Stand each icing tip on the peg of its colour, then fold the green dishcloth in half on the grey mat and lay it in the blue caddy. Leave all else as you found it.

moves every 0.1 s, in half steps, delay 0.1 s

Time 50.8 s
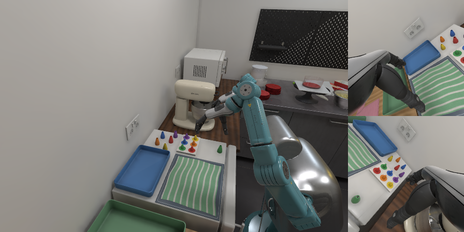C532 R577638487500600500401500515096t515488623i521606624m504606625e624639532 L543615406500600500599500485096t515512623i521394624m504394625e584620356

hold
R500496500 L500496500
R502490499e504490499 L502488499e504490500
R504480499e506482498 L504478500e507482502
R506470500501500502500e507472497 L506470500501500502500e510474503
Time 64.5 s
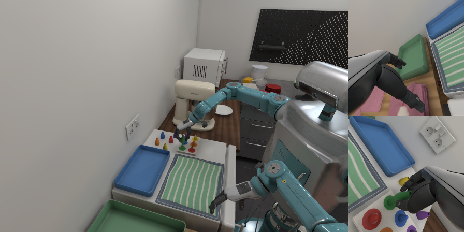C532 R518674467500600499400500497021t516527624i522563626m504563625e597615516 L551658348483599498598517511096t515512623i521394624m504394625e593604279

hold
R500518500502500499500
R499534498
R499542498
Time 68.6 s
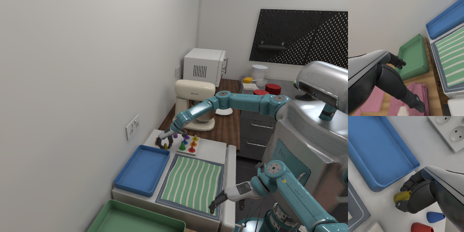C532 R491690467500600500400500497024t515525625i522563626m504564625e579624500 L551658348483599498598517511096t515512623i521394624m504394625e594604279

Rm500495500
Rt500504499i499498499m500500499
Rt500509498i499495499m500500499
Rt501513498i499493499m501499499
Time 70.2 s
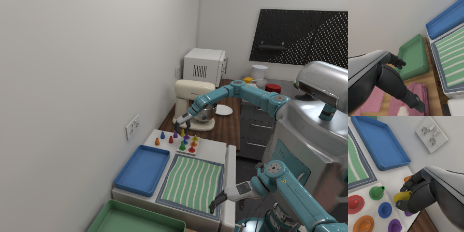C532 R523670482499600500401499485022t515526624i521562625m504563626e609612522 L551658348483599498598517511096t515512623i521394624m504394625e594604279

R585504539499492498500
R572506533499494498500
R557510526499496498500
R539518518
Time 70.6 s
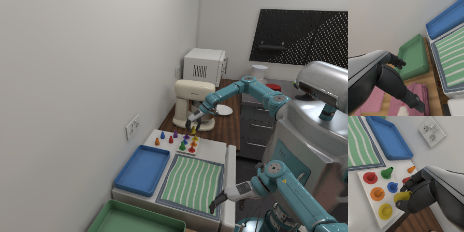C532 R537671488499600500402499481022t515526624i521562625m504563626e622608525 L551658348483599498598517511096t515512623i521394624m504394625e594604279

R521520511499498498500
R508512504
R503504501
hold
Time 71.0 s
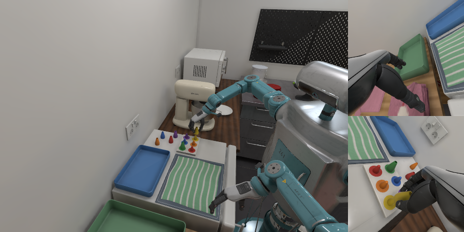C532 R541674490500600500402500480022t515526624i521562625m504563626e627607526 L551658348483599498598517511096t515512623i521394624m504394625e594604279

hold
R499516498
R497534497500498500500
R497542497
R500538500
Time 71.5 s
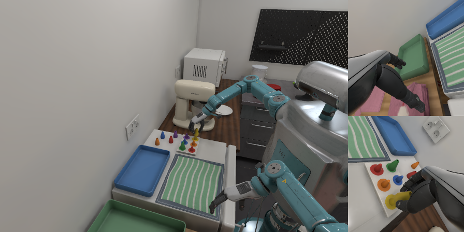C532 R541678490500600500402500480022t515526624i521562625m504563626e626608526 L551658348483599498598517511096t515512623i521394624m504394625e594604279

R502532499
R500524500
R500516500
R500510500
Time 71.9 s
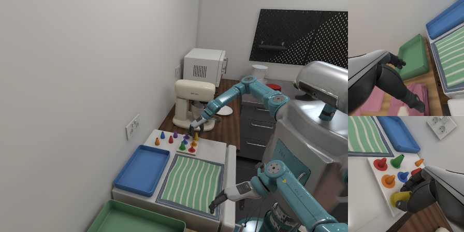C532 R541685490500600500402500479022t515526624i521562625m504563626e624609526 L551658348483599498598517511096t515512623i521394624m504394625e593604279

hold
R500502500
hold
hold
hold
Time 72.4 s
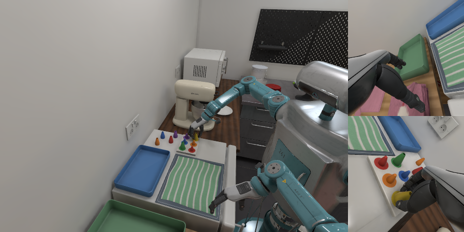C532 R541686490500600500402500479022t515526624i521562625m504563626e624609526 L551658348483599498598517511096t515512623i521394624m504394625e593604279

R500498500t501505499i500497499m500498499
R500496500t499500500i500499500m500499500
R500494500t500499500i500501500m500501500
R500490500t500499500i500502500m500502500
R500476500t500498500i500502500m500503500
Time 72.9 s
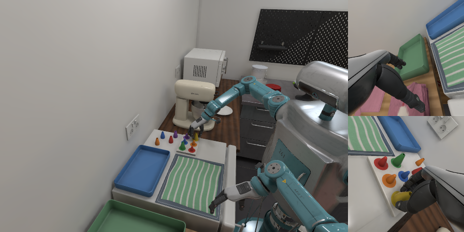C532 R541684490500600500402500479025t515524625i522564626m504564626e624609526 L551658348483599498598517511096t515512623i521394624m504394625e594604279

R498458501t500497500i500503500m500503500
R487438505t500493500i500510500m500510500
R471428509t500493500i500511500m500511500
R436448522t500496500
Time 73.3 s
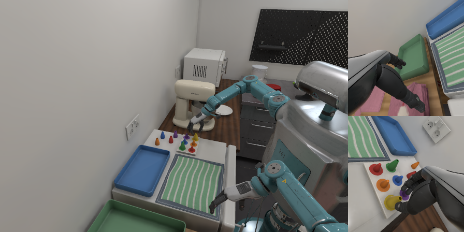C532 R538673491500600500402500480039t515518625i522572626m504573626e625607526 L551658348483599498598517511096t515512623i521394624m504394625e594604279

R404478534502500499500
R393498538
R400506535e423518478
R420516530501502502500e429512475
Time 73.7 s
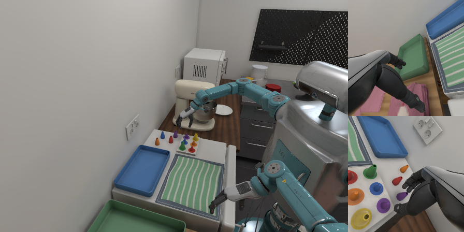C532 R518671498501600500402501479045t515517625i522576626m504577626e610612522 L551658348483599498598517511096t515512623i521394624m504394625e593604279

R434526525
R459538515
R478538510
R493524505
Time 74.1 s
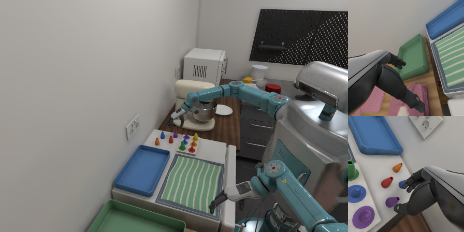C532 R508677501500600500402500480045t515517625i522576626m504577626e601615518 L551658348483599498598517511096t515512623i521394624m504394625e593604279

hold
hold
hold
R498524501t501507500i500494500m500494500
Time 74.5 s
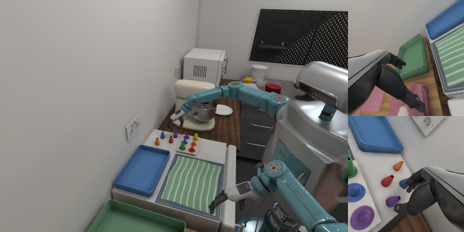C532 R508678501500600500402500480045t515517625i522576626m504577626e601615518 L551658348483599498598517511096t515512623i521394624m504394625e593604279

R498546501
R500554500i500494500m500494500
R500546500t500505500i500494500m500494500
R500532500t500505500i500494500m500494500
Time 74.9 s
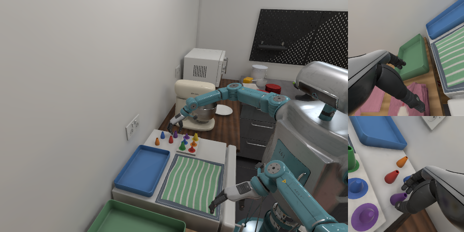C532 R508687501500600500402500480030t515524625i522569626m504570626e599618517 L551658348483599498598517511096t515512623i521394624m504394625e593604279

R502518499t500505500i500494500m500494500
R500506500t500505500i500494500m500494500
Rt500500499i499499499m500494499
R500504500m500494499
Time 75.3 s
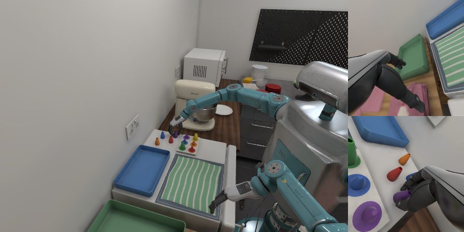C532 R508689501500600500402500480022t515527625i522565626m504563626e599619516 L551658348483599498598517511096t515512623i521394624m504394625e593604279

Rt500504499i499495499m500499499
Rt500510498i500493499m500499499
Rt501514498i500491499m500498499
Rt501514497i500491498m500497499
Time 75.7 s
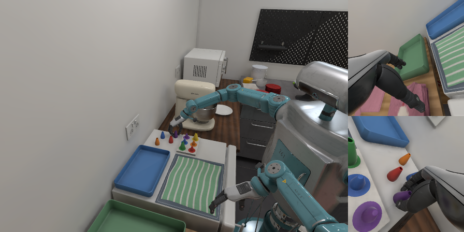C532 R508689501500600500402500480021t515527624i521564626m504562625e599619516 L551658348483599498598517511096t515512623i521394624m504394625e593604279

R500494500
R500476500i499490497
R500448500
R504422499
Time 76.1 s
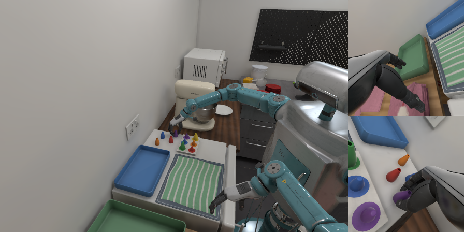C532 R508686501500600500402500480021t515528625i521564626m504562625e599618517 L551658348483599498598517511096t515512623i521394624m504394625e593604279

R521418494
R549434482
R567460475499498498500
R573484473
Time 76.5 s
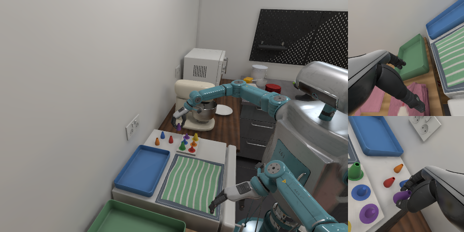C532 R516671498500600501402500480021t515528625i521564626m504562625e609612522 L551658348483599498598517511096t515512623i521394624m504394625e593604279

R560504477
R543520484
R524520491
R511512496
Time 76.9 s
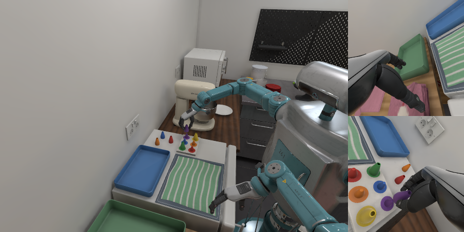C532 R526673495500600500402500479021t515528625i521564626m504562625e616611524 L551658348483599498598517511096t515512623i521394624m504394625e594604279

hold
hold
hold
R498516501
R498534501498502501500
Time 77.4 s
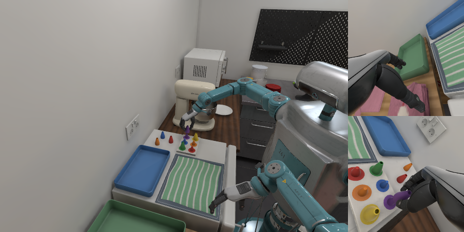C532 R526674495500600500402500479021t515528625i521564626m504562625e616611524 L551658348483599498598517511096t515512623i521394624m504394625e593604279

R498542501
R500540500
R499532498
R499526498
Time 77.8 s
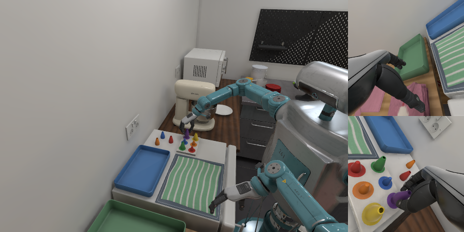C532 R526682495500600499402500480021t515528625i521564626m504562625e614613524 L551658348483599498598517511096t515512623i521394624m504394625e593604279

R500516500
R501510502
hold
R500502500
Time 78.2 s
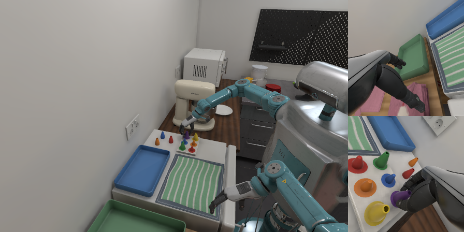C532 R526685495500600499402500480021t515528625i521564626m504562625e614613523 L551658348483599498598517511096t515512623i521394624m504394625e593604279

hold
hold
Rt501506499i500495499m500498500
R500498500t501500500i500500501m500499500
R500494500t500499500i500501500m500501500
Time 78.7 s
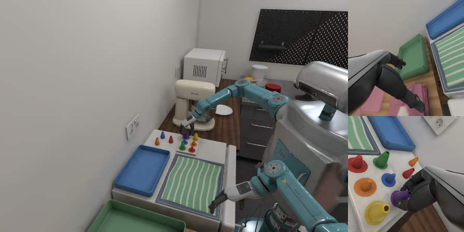C532 R526685495500600499402500480022t515527625i521565627m504562626e614613523 L551658348483599498598517511096t515512623i521394624m504394625e593604279

R500490500t500499500i500501500m500502500
R500478500t500498500i500502499m500503500
R500464500t500497500i500503500m500503500
R494444500t500492499i500509499m500510499
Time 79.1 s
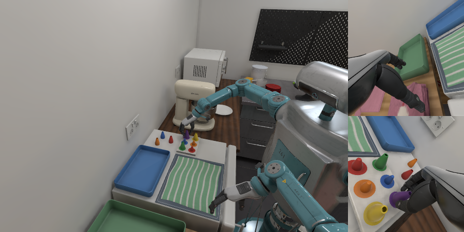C532 R526682495500600499402500480026t515525625i521566626m504564626e614613524 L551658348483599498598517511096t515512623i521394624m504394625e593604279

R481432501502502499500t500491499i500510499m500512499
R446444503502504499500t500495500
R411468508500506500500e431506477
R393490510500506500500i500501500
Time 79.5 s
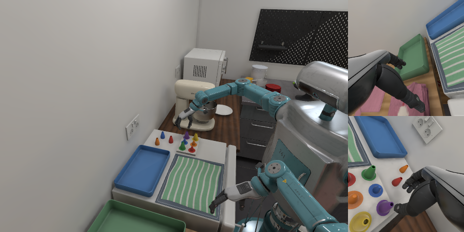C532 R516670495500600500401500483045t515517624i521576625m504576625e608612521 L551658348483599498598517511096t515512623i521394624m504394625e593604279

R391500511501506502500
R399508510503506501500
R410510510
R426520508503504501500
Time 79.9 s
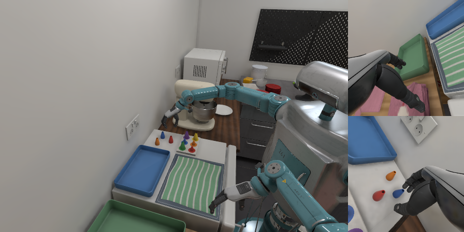C532 R495671497501600500401501486044t515517625i521577625m504577625e590615511 L551658348483599498598517511096t515512623i521394624m504394625e593604279

R443530507501504502500
R463536505
R482536503
R493522503
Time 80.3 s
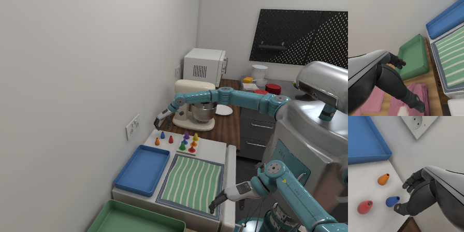C532 R487677498500600500401500488044t515517625i521577625m504577625e581619503 L551658348483599498598517511096t515512623i521394624m504394625e593604279

hold
hold
R500500500
hold
R500512500500502500500t500506500i500495500m501496500
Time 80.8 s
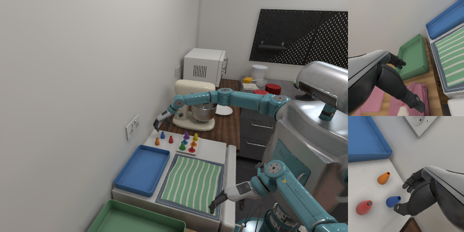C532 R486678498500600500401500488044t515517625i521577625m504577625e581620503 L551658348483599498598517511096t515512623i521394624m504394625e593604279

R500534500
R498550501t500506500i500495500m500496500
R499552503t500505500i500495500m500496500
R500538500t500505500i500495500m500496500
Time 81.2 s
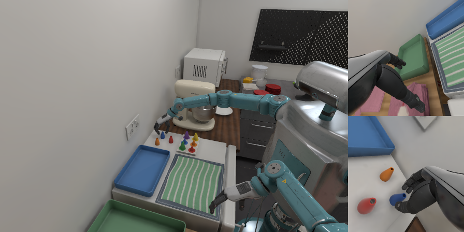C532 R486685498500600500401500489034t515523625i521571625m504573625e580622501 L551658348483599498598517511096t515512623i521394624m504394625e593604279

R500524500t500505500i500495500m500496501
R500512500t500505500i500495500m500496501
Rt500502500i500495500m500495500
Rt500500499i500501500m500494500
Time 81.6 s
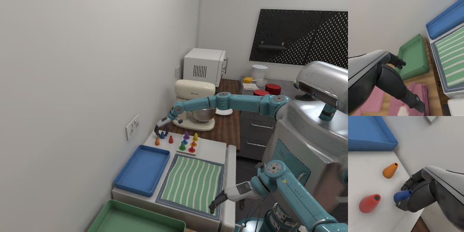C532 R486689499500600500401500489024t515528625i521566626m504567626e580625500 L551658348483599498598517511096t515512623i521394624m504394625e593604279

Ri500501500m500494500
Rm500494500
Rt501505499i500495499m500500499
Rt501510498i500492498m500500498
